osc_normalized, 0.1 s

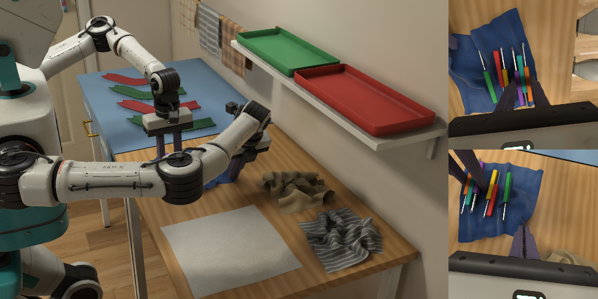R 582 -61 800, 0 47 -88, 100 3 1, 4. L 435 45 796, 0 0 -100, -100 -5 0, 33. Base. Camera 96 -1138 1554, 34 80 -50, 92 -39 0

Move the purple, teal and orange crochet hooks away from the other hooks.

[0.000, 0.000, 0.000, 0.000, 0.000, 0.000, 0.91, 0.000, -0.002, -0.007, 0.000, 0.000, 0.000, 0.65, 0.000, 0.000, 0.000]
